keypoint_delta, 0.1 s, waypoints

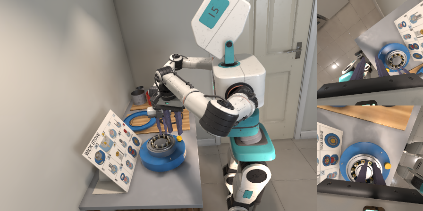R -97 694 1012, 0 100 0, 100 0 -2, 20. L -20 522 756, 1 100 1, -85 0 53, 37. Base. Camera 829, -8 45 89, 98 18 0

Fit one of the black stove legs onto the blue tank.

R502491520484501497515501502 L500500501500500500500500501 B500500500
